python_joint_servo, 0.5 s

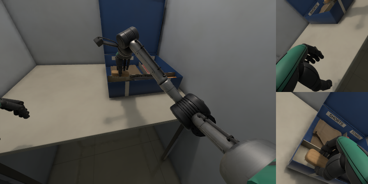R joints 79 19 -36 81 26 -94 38, 698 -148 168, 4 4 -100, 99 -16 3, 31, tips 14 23 124, 20 69 125, 4 69 126, -12 69 122, -27 65 109. L joints 32 41 4 129 62 -92 -2, 492 227 133, 11 -6 -99, -82 56 -13, 62, tips 15 -8 124, 21 -85 126, 4 -86 125, -13 -86 122, -28 -88 109. Torso joints 144. Base. Head -22 24. Camera 201 -35 433, 71 -34 -61, -36 -93 10
right.servo_j([1.374, 0.339, -0.621, 1.413, 0.455, -1.635, 0.660])
right.gripper.move(0.031)
right.move_thumb(0.014, 0.023, 0.124)
right.move_index(0.020, 0.069, 0.125)
right.move_middle(0.004, 0.069, 0.126)
right.move_ring(-0.012, 0.069, 0.122)
right.move_little(-0.027, 0.065, 0.109)
left.servo_j([0.560, 0.717, 0.077, 2.247, 1.074, -1.597, -0.040])
left.gripper.move(0.062)
left.move_thumb(0.015, -0.008, 0.124)
left.move_index(0.021, -0.085, 0.126)
left.move_middle(0.004, -0.086, 0.125)
left.move_ring(-0.013, -0.086, 0.122)
left.move_little(-0.028, -0.088, 0.109)
torso.move(0.144)
base.move(0.000, 0.000, 0.000)
head.move(-0.383, 0.419)

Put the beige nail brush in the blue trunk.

right.servo_j([1.381, 0.323, -0.598, 1.259, 0.510, -1.499, 0.539])
right.gripper.move(0.016)
right.move_thumb(0.015, 0.042, 0.119)
right.move_index(0.020, 0.058, 0.123)
right.move_middle(0.004, 0.063, 0.123)
right.move_ring(-0.013, 0.066, 0.121)
left.servo_j([0.558, 0.717, 0.078, 2.248, 1.076, -1.598, -0.041])
left.gripper.move(0.063)
left.move_thumb(0.015, -0.007, 0.124)
left.move_index(0.021, -0.086, 0.125)
left.move_ring(-0.012, -0.085, 0.122)
left.move_little(-0.027, -0.088, 0.109)
